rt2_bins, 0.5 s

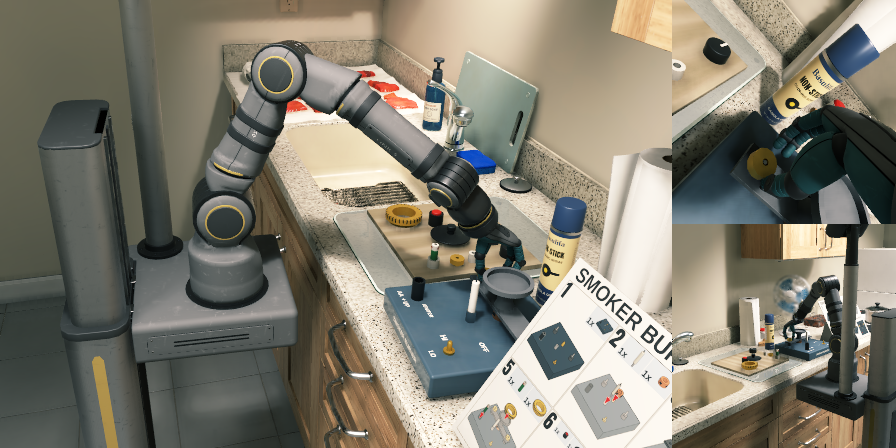R 509 -148 999, 0 0 -100, 100 1 0, 30, tips 10 17 105, 19 59 105, 5 60 105. Base. Camera 7 -1032 1611, 21 86 -47, 98 -22 4

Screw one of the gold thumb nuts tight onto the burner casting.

0 109 139 128 128 128 128 170 130 129 128 129 129 128 128 128 128 128 128 128
